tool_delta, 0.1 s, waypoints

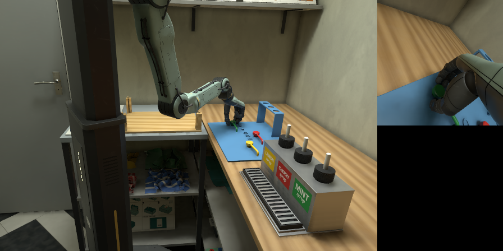R 254 500 1338, 4 100 3, 78 -5 62, 43, tips 19 25 149, 30 87 150, 8 87 150, -13 49 80. Base. Camera 533, 1 37 93, 100 -3 0

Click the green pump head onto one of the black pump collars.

R500501501500500500481t500511500i500492500m500490500r500500500 B500500500
